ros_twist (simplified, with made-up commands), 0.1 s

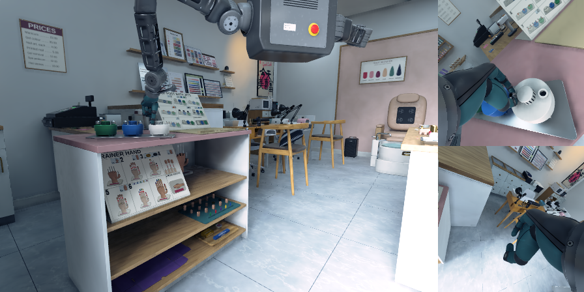R 544 -331 1259, 1 0 -100, 100 -1 1, 11, tips 17 29 107, 17 65 108, 7 44 74, -10 40 66. L 226 575 875, 5 6 -100, -94 -33 -7, 4, tips 15 -34 123, 19 -60 126, 6 -45 62, -10 -43 55. Base. Camera -900 531 916, 96 -25 -15, -25 -97 0

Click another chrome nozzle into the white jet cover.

right_twist: {linear: {x: 0.000, y: 0.000, z: 0.000}, angular: {x: 0.00, y: 0.00, z: 0.00}}
right_gripper: {position: 0.011}
right_thumb: {thumb_x: 0.000, thumb_y: 0.000, thumb_z: 0.000}
right_index: {index_x: 0.000, index_y: 0.000, index_z: 0.000}
right_middle: {middle_x: 0.000, middle_y: 0.000, middle_z: 0.000}
right_ring: {ring_x: 0.000, ring_y: 0.000, ring_z: 0.000}
left_twist: {linear: {x: -0.005, y: 0.004, z: 0.019}, angular: {x: 0.00, y: 0.00, z: 0.00}}
left_gripper: {position: 0.000}
left_thumb: {thumb_x: -0.006, thumb_y: 0.030, thumb_z: 0.010}
left_index: {index_x: -0.007, index_y: -0.021, index_z: 0.003}
left_middle: {middle_x: 0.000, middle_y: 0.000, middle_z: 0.000}
left_ring: {ring_x: 0.000, ring_y: 0.000, ring_z: 0.000}
cmd_vel: {linear: {x: 0.000, y: 0.000}, angular: {z: 0.00}}
